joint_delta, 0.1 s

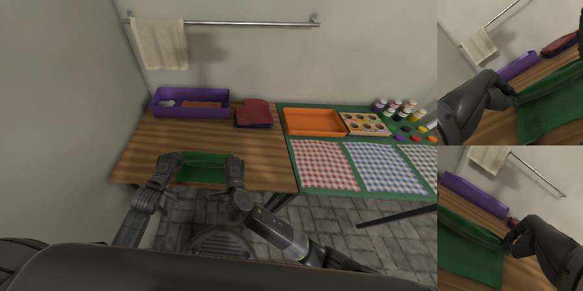R joints 10 18 -61 114 -47 -64 73, 402 2 854, 58 13 -80, 81 2 59, 2, tips 16 36 125, 22 52 126, 6 54 127, -13 47 122, -28 49 109. L joints -23 13 -5 126 -3 -28 19, 395 201 854, 58 -12 -80, -81 0 -59, 1, tips 16 -38 125, 22 -54 127, 4 -55 126, -13 -47 122, -27 -49 109. Torso joints 334. Base. Head 5 52. Camera 71 7 1418, 60 5 -80, 9 -100 0

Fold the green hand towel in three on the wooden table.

R475504486480433516551498t504535482i496477488m498488493r500500500l501500500 L466480508478481574499499t504462480i497524489m501512494r500500500l500499500 B500500500
